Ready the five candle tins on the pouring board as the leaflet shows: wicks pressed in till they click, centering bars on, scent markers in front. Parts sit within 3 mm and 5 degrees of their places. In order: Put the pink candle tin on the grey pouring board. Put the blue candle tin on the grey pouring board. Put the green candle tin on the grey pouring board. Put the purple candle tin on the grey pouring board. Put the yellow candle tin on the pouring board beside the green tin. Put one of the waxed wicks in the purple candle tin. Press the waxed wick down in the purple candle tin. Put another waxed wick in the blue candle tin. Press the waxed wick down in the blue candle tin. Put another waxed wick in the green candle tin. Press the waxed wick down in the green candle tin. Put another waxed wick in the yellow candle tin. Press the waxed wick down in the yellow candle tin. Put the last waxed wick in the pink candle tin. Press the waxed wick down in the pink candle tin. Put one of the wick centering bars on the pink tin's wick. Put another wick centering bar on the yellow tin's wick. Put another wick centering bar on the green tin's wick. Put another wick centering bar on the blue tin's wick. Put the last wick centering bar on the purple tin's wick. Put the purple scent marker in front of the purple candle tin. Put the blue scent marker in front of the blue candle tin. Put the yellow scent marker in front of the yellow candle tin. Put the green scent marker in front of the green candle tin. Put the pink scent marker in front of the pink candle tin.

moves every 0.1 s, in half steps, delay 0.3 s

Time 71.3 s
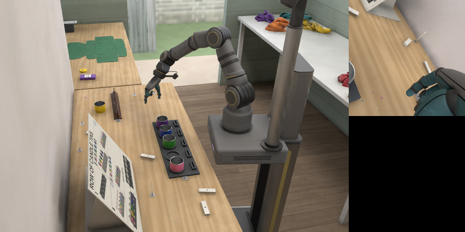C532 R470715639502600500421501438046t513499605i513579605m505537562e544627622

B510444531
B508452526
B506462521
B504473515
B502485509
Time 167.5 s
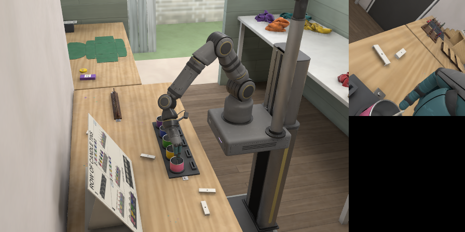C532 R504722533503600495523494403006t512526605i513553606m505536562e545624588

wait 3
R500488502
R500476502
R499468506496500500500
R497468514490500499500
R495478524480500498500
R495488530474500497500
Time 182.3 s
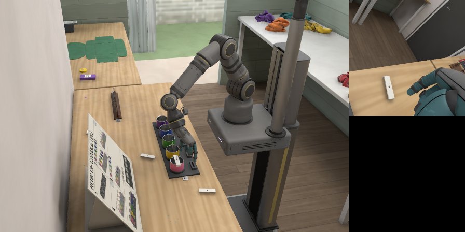C532 R517712520500600500571500429049t513498604i512581605m505536562e546626581

R536500462500446500500
R536500462500446500500
R538500462498446500500
R536502462498448500500
R536506462500448500500
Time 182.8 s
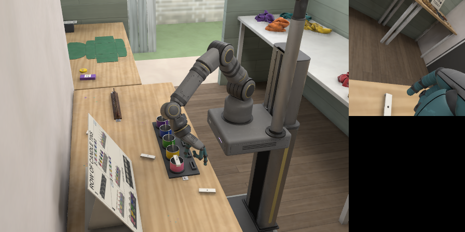C532 R524712512500600500591500458049t513498604i512581605m505536562e544631574

R536520462500452500500
R536540464500458500500
R531568469500468500500
R522598480
R511610489
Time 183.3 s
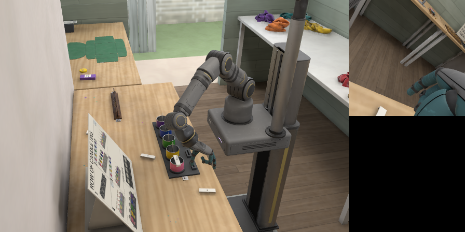C532 R531714504500600500599500489049t513498604i512581605m505536562e543638566

R504604496
R500580500e492538479
R500548502
hold
hold
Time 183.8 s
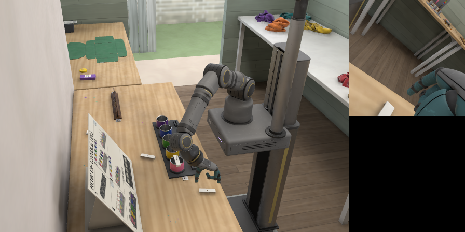C532 R534733502500600501600500498049t513498604i512581605m505536562e540648559

hold
hold
hold
R502504502t500497500i500503500
R502508502
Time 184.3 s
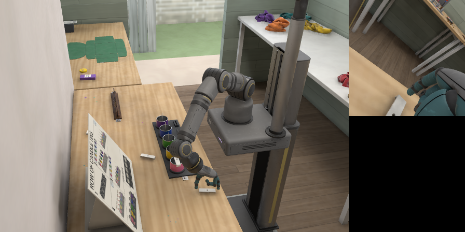C532 R534736502500600500600500498049t513498604i512582605m505536562e540649558

R502514502
R502518502
R500516502
R500514500
hold
hold
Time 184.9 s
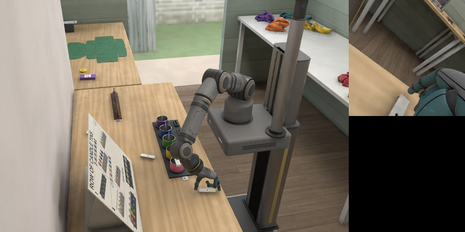C532 R534738502500600500600500498053t513495604i512585605m505536562e540650558

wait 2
Rt500504500i500496500
Rt500506500i500494500
Rt500506500
Rt500505500i500495500
Rt500506500i500494500
Rt500506500i500494500
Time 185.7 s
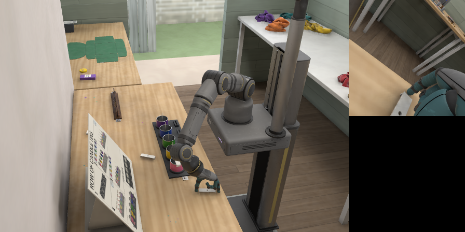C532 R534739501500600500600500498046t513499604i512580605m505536562e540651557

Rt500502500i500498500
Rt500506501i501495501
Rt500510501i501490501m500500498
Rt501512500i501488500m500500497
R498494502
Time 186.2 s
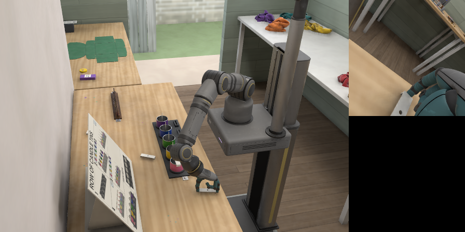C532 R534739501500600500600500498041t512503604i513576605m505536562e540651557

R498476502m500500497
R498450502m500500497
R500416502
R498388504
R492374515500504500500m500500497
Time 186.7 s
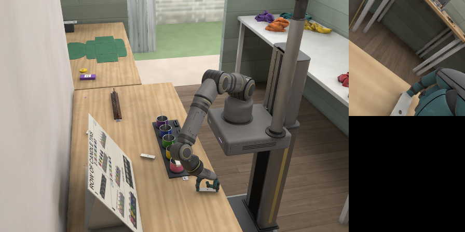C532 R534737501500600500600500498040t513504604i513575605m505536558e540650558

R481378528500510500500
R471404545500524498500
R462438556500536498500
R457466564500546498500m500501499e512446558
R454486567500552500500
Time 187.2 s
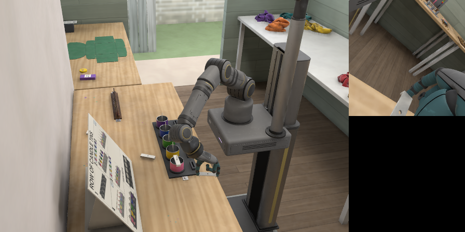C532 R532716504499600500600501493040t513504604i513575605m506536554e543639565

R452494569500554500500
R452498571500554500500
R452498571500554500500
R452498571500554500500
R452498571500554500500
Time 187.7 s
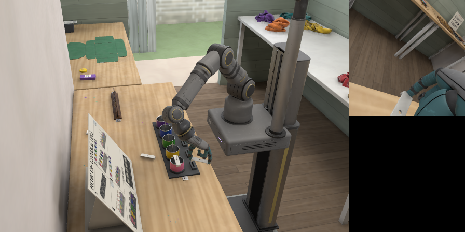C532 R523712518500600500591500459040t513504604i513575605m505537553e544630576

R452500571500554498500
R452500571502554498500
R452500569502554498500
R452500569502554500500
R452498569500554500500
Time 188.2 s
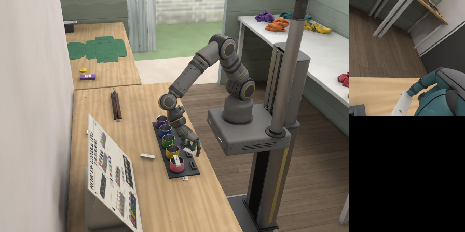C532 R515712529500600500574500432040t513504604i513575605m505537553e547624585

R452500569500554500500
R452500569500554500500
R452506567500554500500
R455514566500552500500
R462528556500540500500
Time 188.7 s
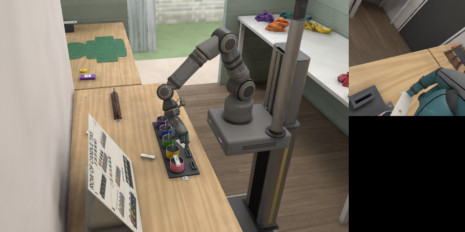C532 R506712543501600500542500409040t513504604i513575605m505537553e550621592

R471542545
R481536528
hold
R495510508
hold
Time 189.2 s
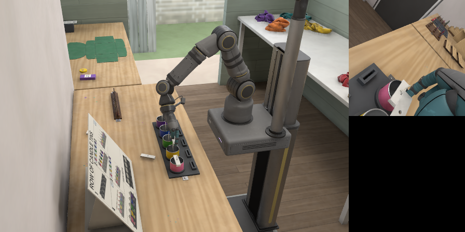C532 R500717552501600500523500403040t513504604i513575605m505537553e548621594

hold
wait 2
R498502500502500502500
R498506500
R498512500
R500522502
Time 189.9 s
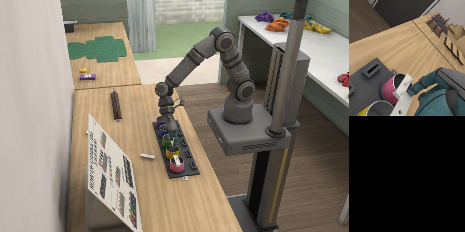C532 R499719553500600500523500403040t513504604i513575605m505537553e547621594

R500530502
R500536502
R500538502
R500534502
R498528502
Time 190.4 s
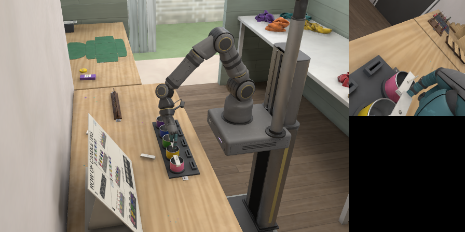C532 R499723553500600501523501403040t513504604i513575605m505537553e545622593

R498518500
hold
hold
hold
hold
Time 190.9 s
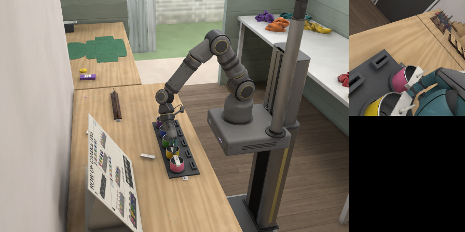C532 R499728553500600501523501403040t513504604i513575605m505537553e542624592

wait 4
Rt500506500i500495500
Rt500499500i500499500
Ri500501500
Rt500498500i500501500
Rt500498500i500502500
Rt500497500i500503500
Rt500496500i500505500m500499503
Rt500498500i500504500m500499506
Rt500499500i500502500m500499506
Rm500500505
R500500500m500500504
